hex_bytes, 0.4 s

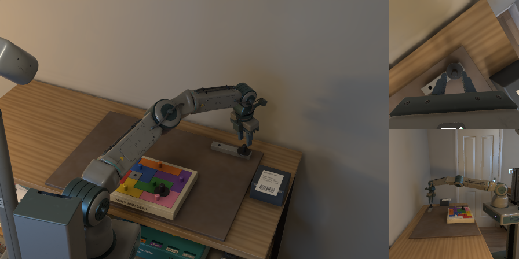R 265 1273 1668, 13 98 11, 63 0 -77, 35. Base. Camera 1363, 3 59 80, 100 -6 0

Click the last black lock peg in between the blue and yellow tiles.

7C7812911800800800AD8800800800
